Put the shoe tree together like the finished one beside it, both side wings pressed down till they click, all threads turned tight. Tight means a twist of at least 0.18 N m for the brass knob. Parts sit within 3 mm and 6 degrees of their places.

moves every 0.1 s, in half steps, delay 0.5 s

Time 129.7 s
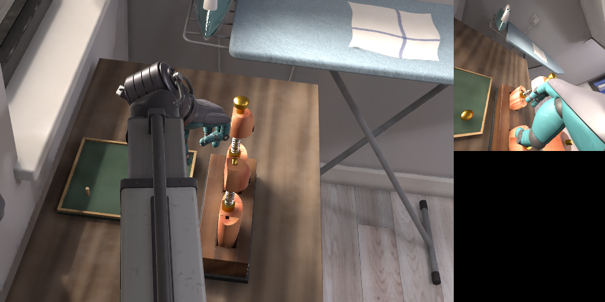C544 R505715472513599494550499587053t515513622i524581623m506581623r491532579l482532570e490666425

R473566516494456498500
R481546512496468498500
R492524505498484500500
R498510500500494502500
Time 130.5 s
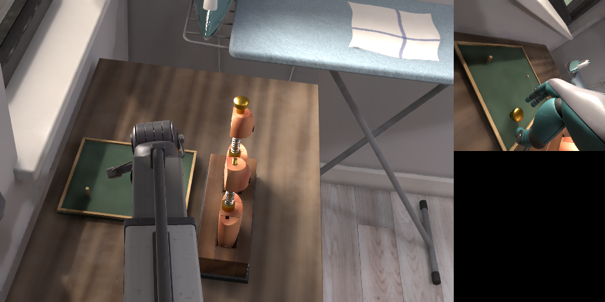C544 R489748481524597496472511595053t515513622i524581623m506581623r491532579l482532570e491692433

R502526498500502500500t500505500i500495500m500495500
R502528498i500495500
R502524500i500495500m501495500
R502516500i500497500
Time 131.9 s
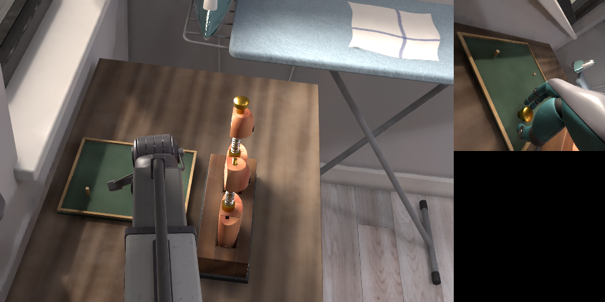C544 R489755481524597497472510596037t515520622i524572623m506573623r491532579l482532570e491697433

Rt500504498i499497499m500498499
Rt501511496i499495498m500495497r500499496l501500498
Rt502518493i498492498m499492496l501499496
Rt502519494i499491498r500499496l502499496
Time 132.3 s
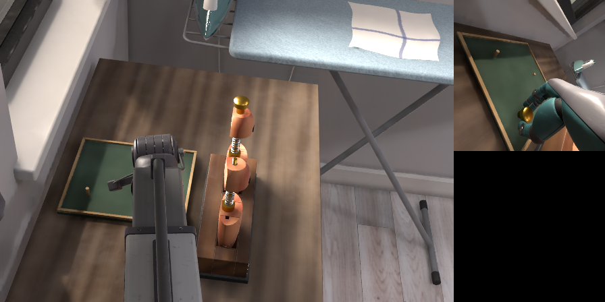C544 R489755481524597497472510596025t515526622i524566623m506566623r491532579l482532570e491697433

Rt502517495i499490498m499491497r500499496l502499496
Rm500491497r500499496l501500496
Rr500499496l501499496
Rr500499496l501499496
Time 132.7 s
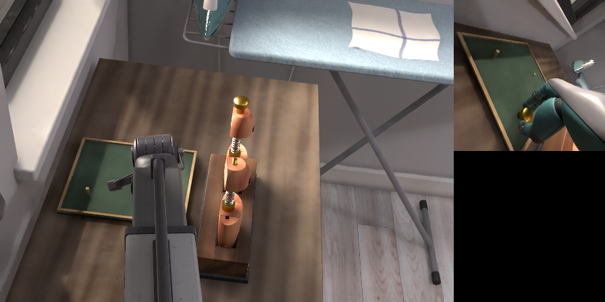C544 R489755481524597497472510596023t515527622i524565623m506565623r491531577l482532569e491697433

R502494500r500499496l501500496
R502480500
R504460500500498500500r500499496
R510438497500486500500r500500496l500500498
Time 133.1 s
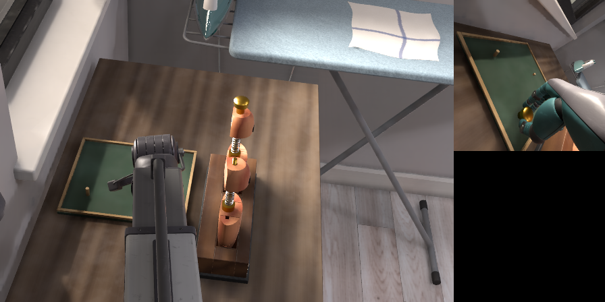C544 R489755481524597497472510596022t515528621i524564623m506565623r491530572l483531562e491697433

R519416490500470502500
R533400483500448502500r500500496
R542390477500432502500
R550386474502420504500
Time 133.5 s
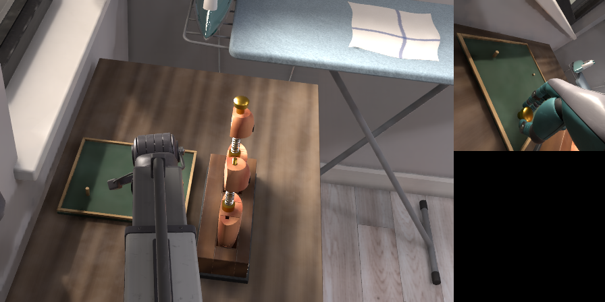C544 R489752481524597497472510595022t515528621i524564623m506565623r492529569l484531559e491694432

R554390474500416504500
R556392474500414504500
R556396472498416504500
R558404471496418504500
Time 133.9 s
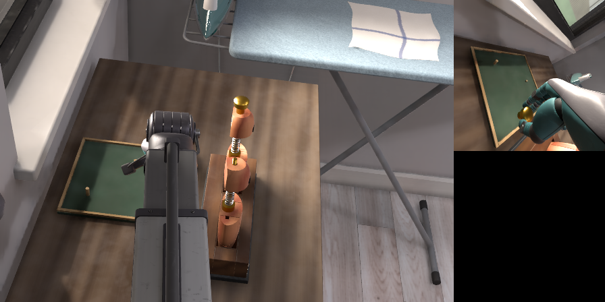C544 R495730478523597505441510580022t515528621i524564623m506565623r492529565l484531556e503677430

R560412469494420504500
R556430470494428502500
R550448472494440500500
R542468475494454500500
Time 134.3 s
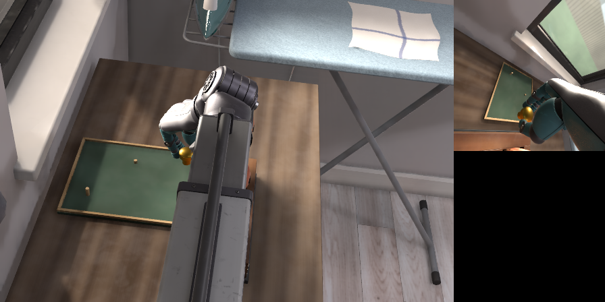C544 R504710472516597518408508539022t515528621i525564623m506565623r492529565l484531556e522659432

R533482481494468500500
R519492490496482500500
R508498497
R502500500498500498500
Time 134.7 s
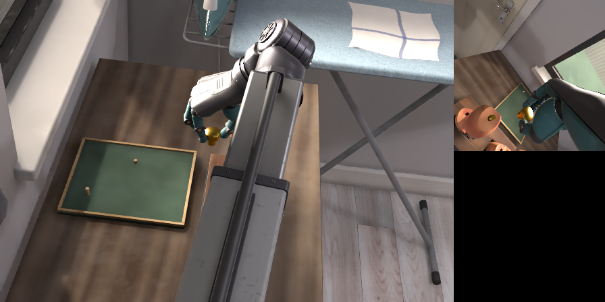C544 R516692465503598521402507481022t515528621i525564623m506565623r492529565l484531556e535646439

hold
hold
R503502492
R507504481
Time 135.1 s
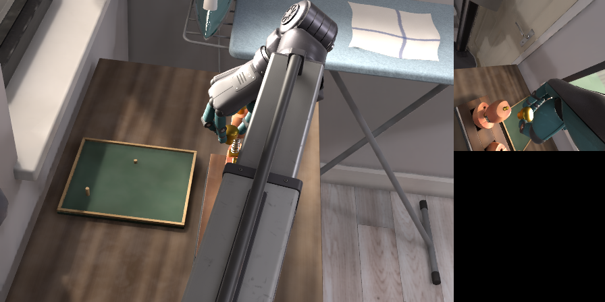C544 R520690462499598520406506466022t515528621i524564623m506565623r492529565l484531556e539644442

R510506475
R512506475502502498500
R510504477
R507504483
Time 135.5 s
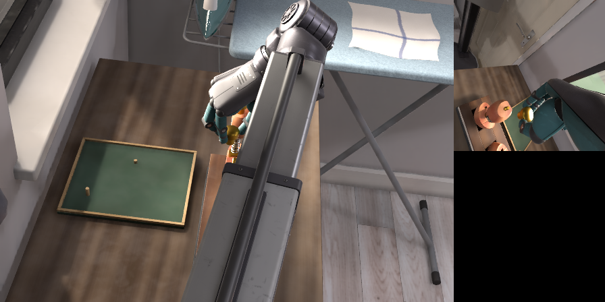C544 R520690462500598519406507466022t515528621i524564623m506565623r492529565l484531556e539644441

R505510492
R504514496
R502516498
R502514500
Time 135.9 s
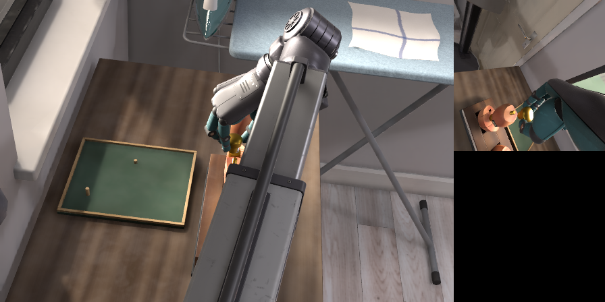C544 R522691457501598520406508467022t515528621i525564623m506565623r492529565l484531556e540645435

R502508502
hold
R500502502
hold
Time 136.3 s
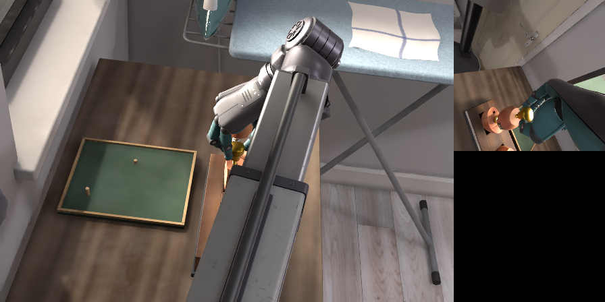C544 R523694455501598520406508467022t515528621i524564623m506565623r492529565l484531556e540647434

hold
hold
R502502502500524500500
R500502502500552500500t501516495i498490497r500500498
R498502500502580500500
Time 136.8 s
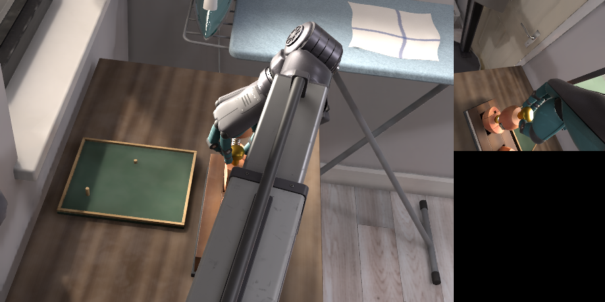C544 R522695455501598520406508467022t515528621i524564623m506565623r492529565l484531556e540647434

R498502502502600500500
R498502502502610500500
R498502502502612500500t504517495i498491498
R498502504502612500500
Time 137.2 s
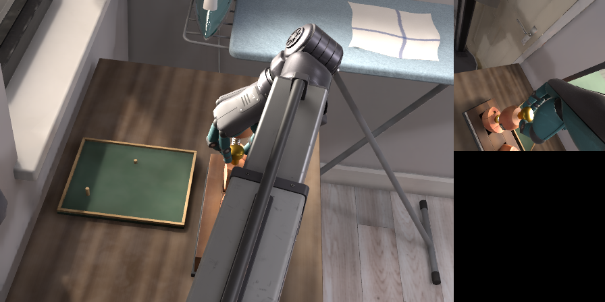C544 R523695455505598519402508484021t514528621i524564623m506565623r492529565l484531556e540648430

R500502504502612500500
R500502504502612500500
R500502506502612498500
R502502506502612498500
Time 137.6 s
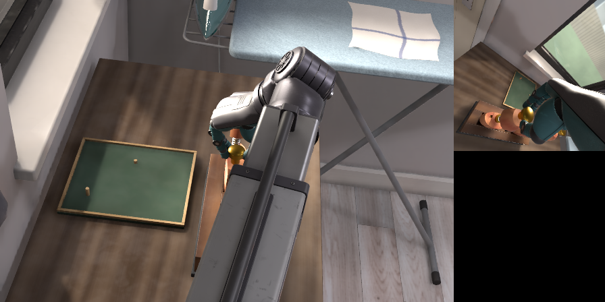C544 R523695455517598511418508556021t513528621i524563623m506565623r492528565l484531556e532648413

R502502506502612498500
R502502504502612498500
R504502504500612498500
R504502504500612498500
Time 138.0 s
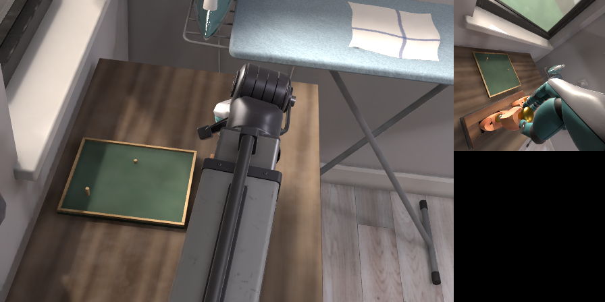C544 R522695455519598496484508598022t514528622i524564623m506565623r492528565l484531556e518648406

R504502504500612498500
R504502504500612498500
R504502502498610498500
R504502502498592498500
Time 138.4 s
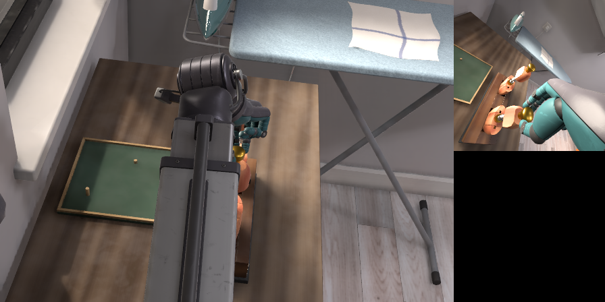C544 R523695455508598483568507573022t514528622i524564623m506565623r492528565l484531556e504648414

R504502502498568498500t505517495
R504502500498540500500
hold
hold
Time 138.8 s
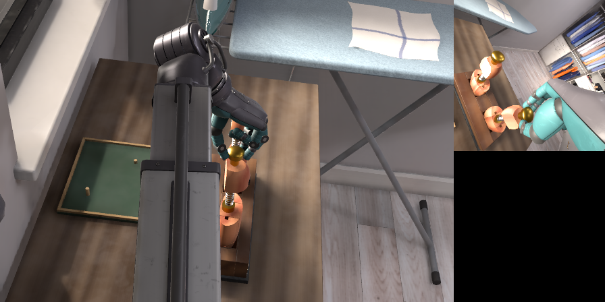C544 R523695455495598483599507512022t514528622i524564623m506565623r492528565l484531556e499648432

hold
Rt502509498i499495499m500496499r500500499
Rt499500500i500499500m500501500r500500501l500500501
Rt500499500i500501500r499500500l500500499
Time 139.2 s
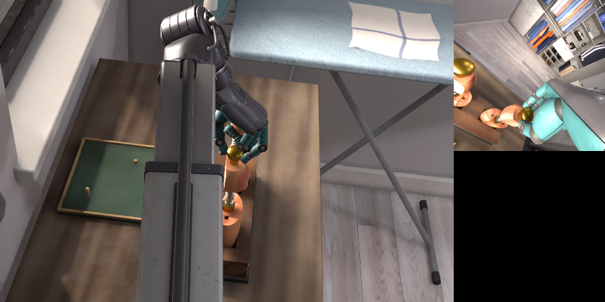C544 R523695455490598485598507480022t515528622i524564623m506565623r492528565l484531556e501648440

R500502502500496500500r500500499l501500500
R500500502500472500500t500499500i500501500m500501500r500500499l501500500
R500500502500446500500i500501500l500500501
R500500500498418500500t500495500i500505500m500506500r500500501
R498500500498400502500t500495500i500507500m500507500r500500504l499500508
R498498500500392502500t500497500r500502509l499500507
R498500500500390500500l499501510
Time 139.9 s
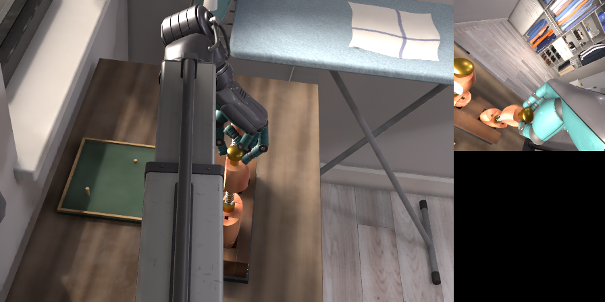C544 R523695455490598484598507483025t515526622i524565623m506566623r492528565l484531555e500648439

R500500498500388500500r499502506
R500500496500388500500i500501500r499501504l500502507
R500500496500388500500l500501503
R500500498500390502500l500501502
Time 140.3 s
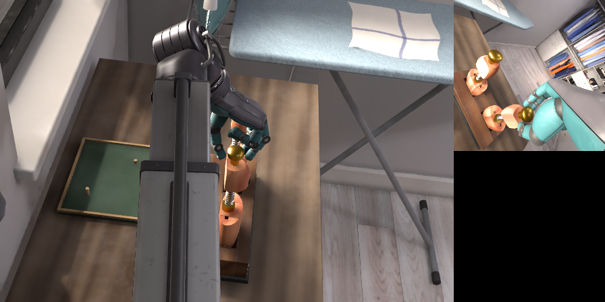C544 R522695455503598480585508552036t515521622i524572623m506573623r492529570l483530561e500648423

R502498498500390502500l500501502
R504498498500390502500
R504500498500390502500
R504500498500390502500
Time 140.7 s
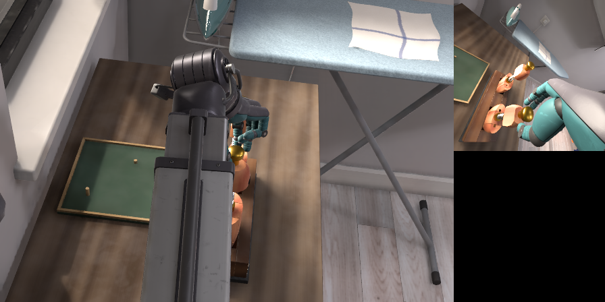C544 R522695455517597486531508595037t515521622i524573623m506574623r491531577l482532569e509648409

R506498498500388502500
R506498500500388502500
R506500500500388500500
R506500502500392500500
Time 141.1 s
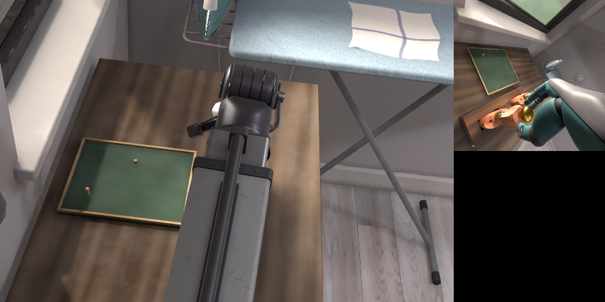C544 R522695455524597502453510588038t515521622i524574623m506574623r491531578l482532570e524648408

R506498502498412502500
R506498502498436502500
R504500502498464500500
hold
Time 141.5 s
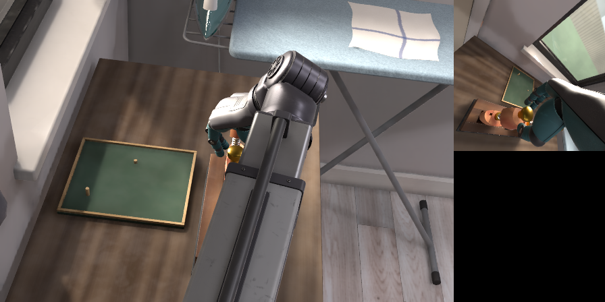C544 R523695454516597519404510527038t515521622i524574623m506574623r491531578l482533570e536647419

R502500500498498500500
R502500500
hold
hold
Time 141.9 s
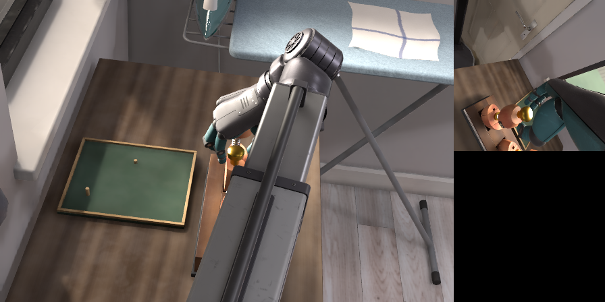C544 R523694455503597526406511469038t515521622i524574623m506574623r491531578l482533570e539647431

Rt500504500i500496500m500497500
Rt500507500i500494500m500493500
Rt500505500i500494500m500495500
Rt500504500i500494500m500495500
Rt500504500i500495500m500495500
Rt500500499i500498500m500499500
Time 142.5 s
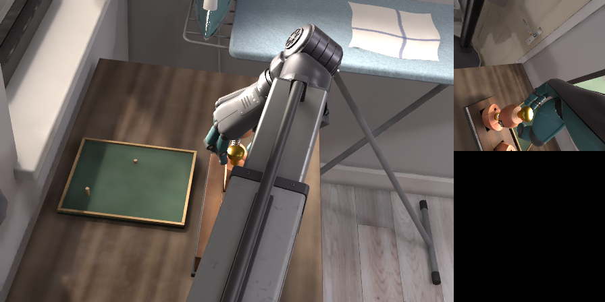C544 R523694455503597525406511468037t515521622i524574623m506574623r491531578l482533570e540647431

Rt501507498i499496499m500498499r500500498l501500500
Rt501515495i499493498m500495497r501499496l501499497
Rt502519494i498491498m500492497l502499496
Rr500499496l502499496
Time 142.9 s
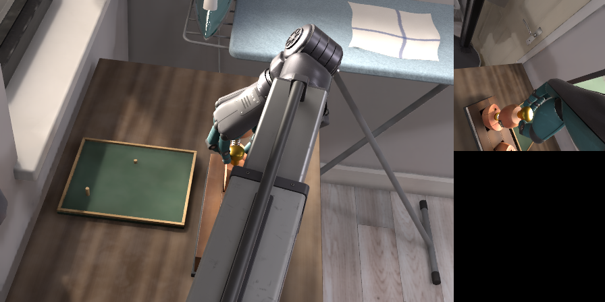C544 R523694455503597525406511468025t515527622i524566623m506567623r491531578l482533570e540647431

R500500500500512500500i498490498m500491497r500499496l502500496
R498502500500536500500r500499496l501499496
R498502500500566500500r500499496l501499496
R498502502500590500500r500499496l500499496
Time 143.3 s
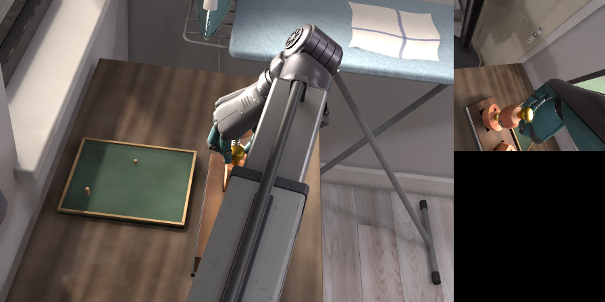C544 R523695455503597525406511468023t515528621i524566623m506566622r492531576l482532568e540647431

R498502502500604500500r500499496
R498502502502610500500r500499496l500500498
R498502504502612498500r500499496l500501498
R498502504502612498500
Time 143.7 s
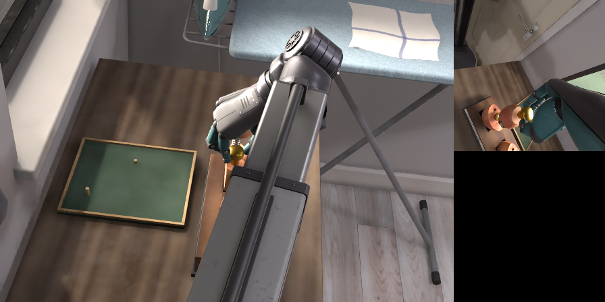C544 R523695455509597523401511493022t515529621i524565623m506566623r492529571l484531562e538647425

R498502506502612498500
R500502506502612498500r500501498
R502502506502612498500
R502502506502612498500
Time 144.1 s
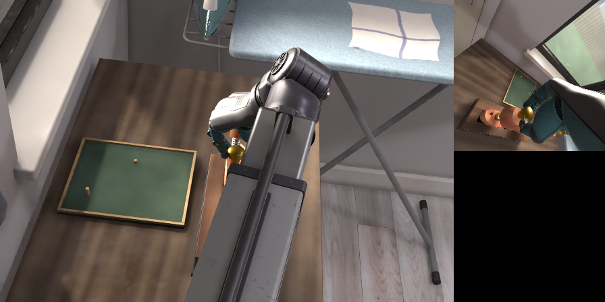C544 R523695454521597512418510557022t515529621i524565623m506566622r492528568l483530559e529648411

R502502506502610498500r500501498l501500500
R502502506502610498500
R504502506500612498500
R504502506498612498500
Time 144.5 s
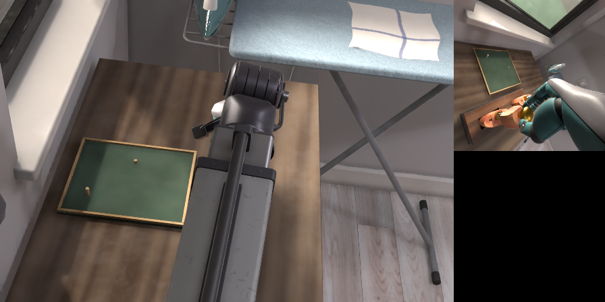C544 R522695455522597491495510599022t515528622i524565623m506566622r492528565l483531557e514648408

R506502504498612498500
R506500502498612498500
R506500502498600498500
R504502502498580500500
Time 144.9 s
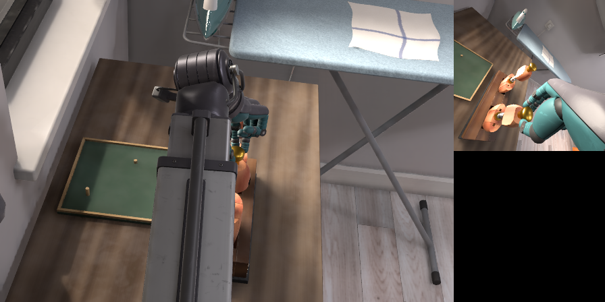C544 R522695455509598480568509573022t515528622i524565623m506566622r493529564l483531557e502648418

R504500502498554500500
R502500502498524500500
hold
hold
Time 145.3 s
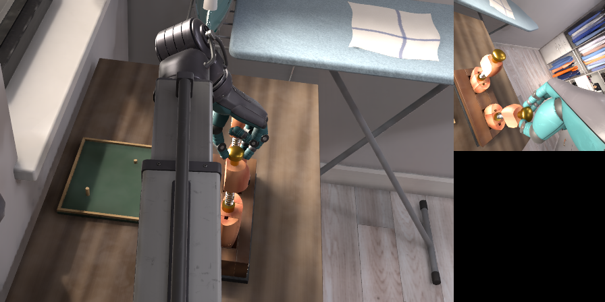C544 R523695455493598479599509512022t515529622i524565623m507566623r493529564l483531557e500647436

Rt502513496i499492498m499494498
Rt501504499i500497499m500498499
Rt500499500i500501500m500501500r500499500
R502500500500496500500r500499500
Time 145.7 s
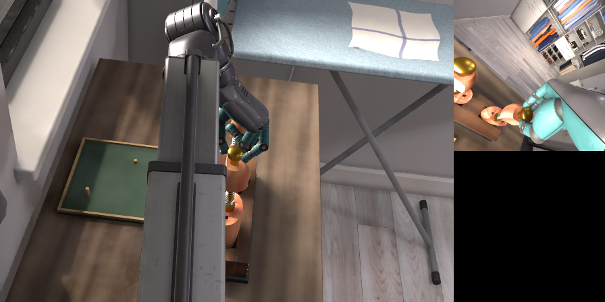C544 R523695455487597482598510480022t515529622i524565623m507566623r493529564l483531557e502647442

R500500500500474500500t500499500i499501500m500501500r500501500
R498500500498446500500r500501500
R498500500500418500500t500497500i500503500m500503500
R498500500500400500500t500494500i500507500m500505500r499500503l500499503
R498500498500390500500t500495500r499499505l499500505
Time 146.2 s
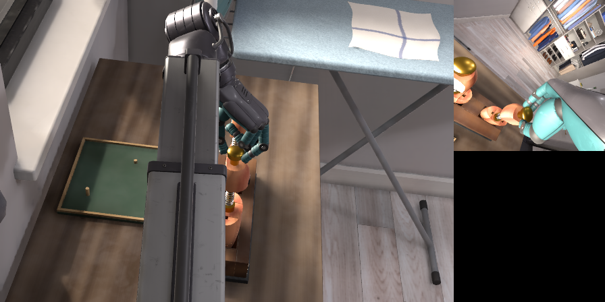C544 R523695455487597482598509481025t515527622i524567623m506568623r493528565l483531557e502647442

R498502498500388500500t500498500i500503500m500503500r499501509l499501509
R500502498500390502500l499501506
R500500498502390502500r500502505
R500500496502390502500r500502504l500501506
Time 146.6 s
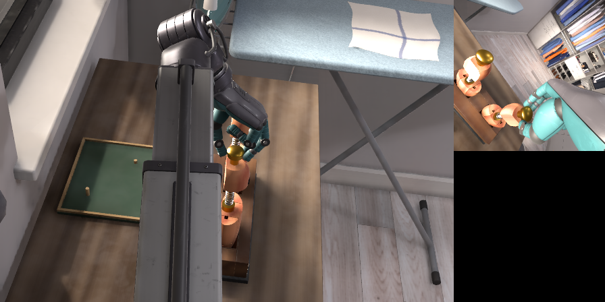C544 R522695455499597477594509534032t515524622i523571623m506571623r493529566l483531557e499647430

R502500496502390502500
R502500498500390502500
R504500498500388502500
R504500498500388502500
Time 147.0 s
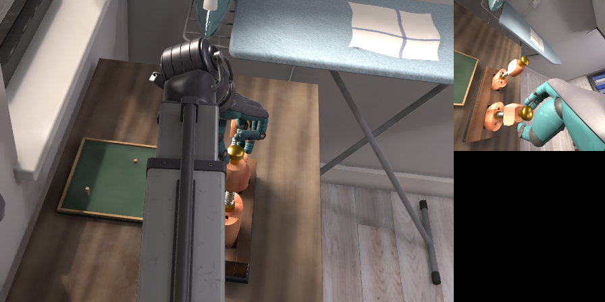C544 R522695455517597482540510591037t515522622i523574623m506574623r492530575l482531565e506648413

R506500498500390504500
R506500498500390504500
R506500500498390504500
R506500502498390502500
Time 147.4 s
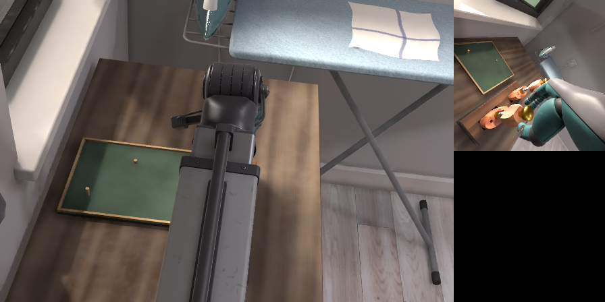C544 R522695454526597499462511592037t515522622i523574623m506574623r492532578l482532570e519648407

R506500502498392502500
R506500502498412502500
R506500502498436502500
R504500502498464500500
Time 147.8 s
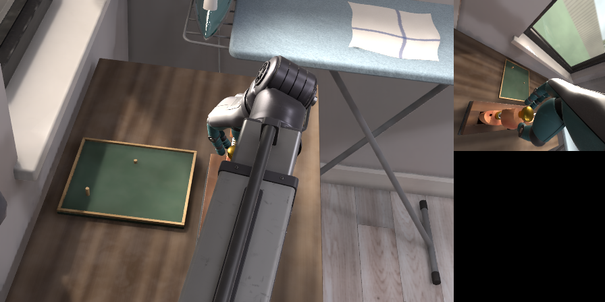C544 R523695454518597518407511536037t515522622i523574623m506574623r492532578l482532570e534648415

hold
hold
hold
Rt500503500i500495500m500497500
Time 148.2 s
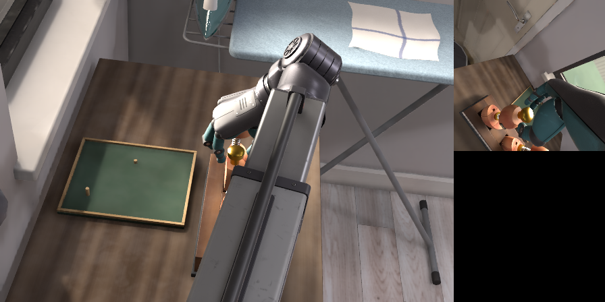C544 R523695455505597525403511478037t515522622i523574623m506574623r492532578l482532570e539647429

Rt500507500i500493500m500493500
Rt500504500i500493500m500495500
Rt500504500i500494500m500495500
Rt500499500i500497500
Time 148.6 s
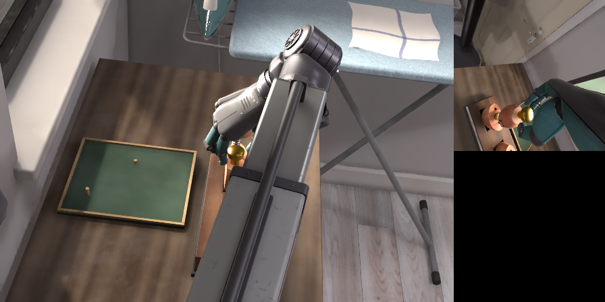C544 R523695455503597525406511468037t515522622i523574623m506574623r492532578l482532570e539647431

Rt501506498i500496499m500497499r500499499
Rt502514496i499493498m500495498r500499496l501499497
Rt502519494i499491498m500493497l502499496
R500500500498514500500r500499496
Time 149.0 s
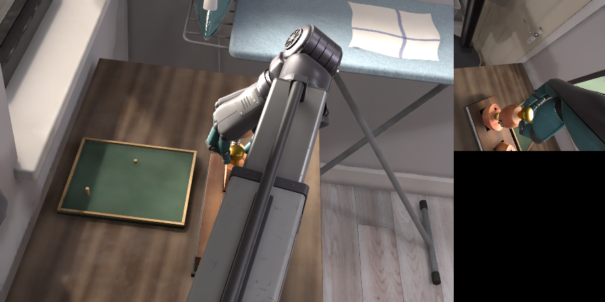C544 R523695455503597525406511468026t515526622i524567623m506568623r492532578l482532570e539647431

R500500500498536500500i499490498m499491497r500499496l502500496
R498500500500564500500r500499496l501499496
R498500500500590500500r500499496l501499496
R498500500500606500500m500492497r500499496l501499496
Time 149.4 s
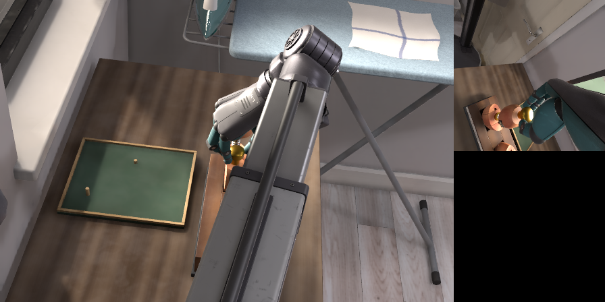C544 R523695455503597525406511468023t515528621i524565623m506566623r492531575l483531567e539647431

R498500502502610500500r500499496
R498500504502612498500r500499496l500500498
R498500504502612498500t503517494r500499496
R498500504502612498500
